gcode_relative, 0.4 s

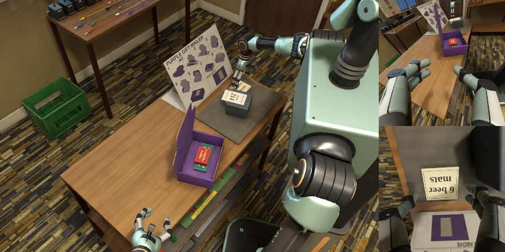R 326 -663 892, 0 0 -100, 38 92 0, 94, tips 0 -56 146, 12 55 147, -12 55 147. L 467 247 1038, 7 -91 -41, -97 4 -24, 44, tips 0 31 145, 12 -30 147, -12 -30 147. Base. Camera 249 621 2010, 18 -62 -77, -96 -27 0

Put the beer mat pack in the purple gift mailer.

T1 G91 G1 X-1.2 Y1.2 Z-39.9 A0.0 B0.0 C0.0 S110.3
T1 M100 (thumb) 0.0 -1.7 0.1
T2 G91 G1 X0.2 Y0.2 Z-0.2 A0.0 B0.0 C0.0 S44.9
